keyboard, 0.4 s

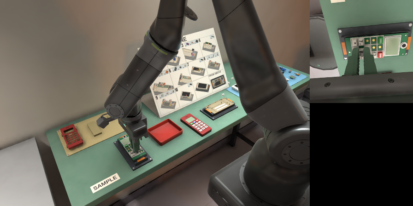R -86 539 508, 0 100 0, -55 0 84, 8. Base. Camera 594, -2 58 81, 100 4 0

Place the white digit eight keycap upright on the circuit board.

> a2 f5
